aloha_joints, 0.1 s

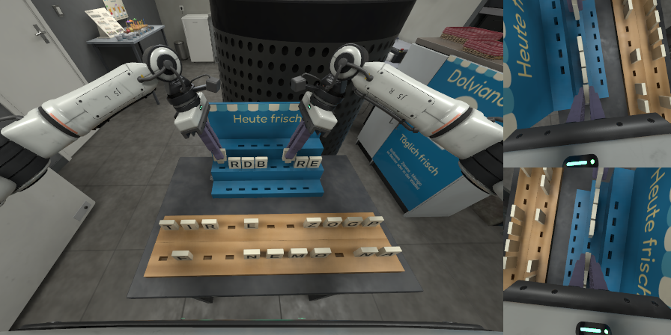R joints 80 32 -68 81 -88 92 -43, 534 -118 996, -2 31 -95, 100 2 -1, 11. L joints 80 31 -69 82 -89 91 -39, 531 100 996, 0 -31 -95, -100 -2 1, 11. Torso joints 386. Base. Head 0 48. Camera 150 0 1354, 67 0 -74, 0 -100 0
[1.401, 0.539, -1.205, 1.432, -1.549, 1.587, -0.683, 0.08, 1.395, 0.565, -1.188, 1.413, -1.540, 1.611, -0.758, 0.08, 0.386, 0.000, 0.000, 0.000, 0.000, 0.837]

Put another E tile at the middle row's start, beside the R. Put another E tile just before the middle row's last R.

[1.378, 0.541, -1.216, 1.436, -1.572, 1.557, -0.689, 0.00, 1.369, 0.570, -1.197, 1.415, -1.562, 1.577, -0.771, 0.00, 0.386, 0.000, 0.000, 0.000, -0.001, 0.837]
